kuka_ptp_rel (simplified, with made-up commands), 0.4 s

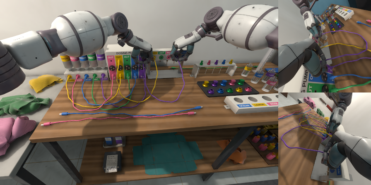R joints 133 42 -97 58 134 -69 -78, 939 -287 936, 17 7 -98, 10 99 8, 0, tips 25 48 133, 27 69 136, 9 54 88. L joints 128 19 -88 64 109 -54 -43, 936 -84 926, 19 -5 -98, -17 98 -9, 0, tips 24 -47 134, 28 -66 135, 9 -54 89. Torso joints 287. Base. Head -5 38. Camera 260 -7 1249, 78 -6 -62, -8 -100 0

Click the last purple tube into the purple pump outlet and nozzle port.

R: PTP_REL {A1 0.10, A2 0.81, A3 0.05, A4 1.54, A5 -0.31, A6 0.46, A7 0.61}
R: SET_thumb({thumb_x 0.6, thumb_y 2.1, thumb_z -1.8})
R: SET_index({index_x 0.9, index_y -2.0, index_z -1.8})
R: SET_middle({middle_x 0.0, middle_y 0.0, middle_z -1.2})
L: PTP_REL {A1 0.04, A2 0.05, A3 -0.02, A4 0.13, A5 -0.04, A6 0.03, A7 0.10}
L: GRIP(0.6)
